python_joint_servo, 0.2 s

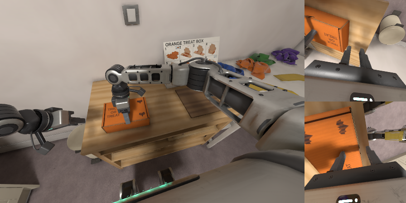R joints 74 7 -89 78 89 -90 -17, 398 27 96, -25 1 -97, -97 4 25, 62. L joints 42 73 -57 129 60 -60 53, 400 229 131, 41 -27 -87, 10 96 -25, 26. Torso joints 399. Base. Head -15 50. Camera 114 -20 517, 62 -17 -77, -26 -97 0
right.servo_j([1.295, 0.129, -1.545, 1.361, 1.546, -1.577, -0.296])
right.gripper.move(0.062)
left.servo_j([0.726, 1.276, -0.996, 2.258, 1.055, -1.046, 0.928])
left.gripper.move(0.026)
torso.move(0.399)
base.move(0.000, 0.000, 0.000)
head.move(-0.263, 0.872)

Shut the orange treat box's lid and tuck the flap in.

right.servo_j([1.286, 0.124, -1.548, 1.344, 1.544, -1.572, -0.307])
left.servo_j([0.726, 1.275, -0.996, 2.257, 1.057, -1.045, 0.927])
